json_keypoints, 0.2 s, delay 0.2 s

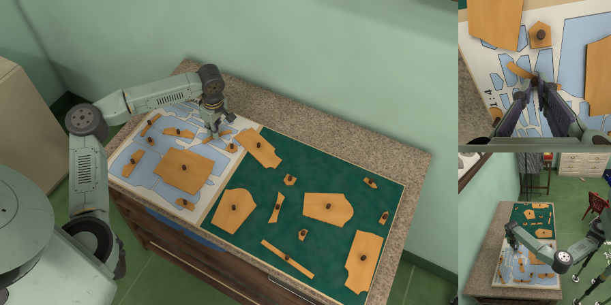R 777 82 38, -1 0 -100, -100 3 1, 11. Base. Camera 209 -412 1042, 44 33 -84, 59 -81 -2
{"arm": {"points": [777.5, 81.9, 157.8, 792.6, 81.3, 37.7, 761.1, 82.3, 37.9]}, "base": [0.0, 0.0, 0.000]}

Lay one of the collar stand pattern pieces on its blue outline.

{"arm": {"points": [777.4, 82.2, 162.1, 786.8, 81.8, 42.1, 766.8, 82.4, 42.2]}, "base": [-0.2, 0.0, 0.000]}
